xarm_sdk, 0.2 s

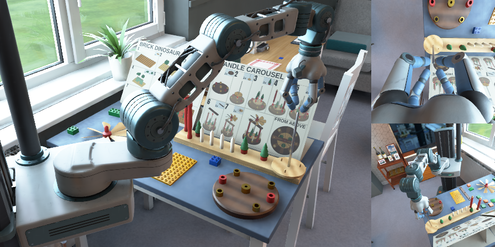R 710 10 266, -1 0 -100, 16 99 0, 26, tips 0 -22 156, 23 0 156, 0 23 156, -24 0 156. Base. Camera 13 -764 757, 33 80 -50, 92 -38 0
arm.set_servo_cartesian([710.1, 10.1, 265.8, -179.9, -0.3, 170.9])
arm.set_gripper_position(138)
arm.move_thumb(0.0, -21.8, 156.2)
arm.move_index(23.2, 0.0, 156.1)
arm.move_middle(0.0, 23.2, 156.1)
arm.move_ring(-23.5, 0.0, 156.1)
base.move(0.0, 0.0, 0.0)

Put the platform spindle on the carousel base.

arm.set_servo_cartesian([710.1, 9.9, 265.4, -180.0, 0.2, 170.9])
arm.set_gripper_position(80)
arm.move_thumb(0.0, -19.9, 155.7)
arm.move_index(18.1, 0.0, 154.9)
arm.move_middle(0.0, 18.2, 154.9)
arm.move_ring(-18.0, 0.0, 154.9)
base.move(0.2, 0.0, 0.0)
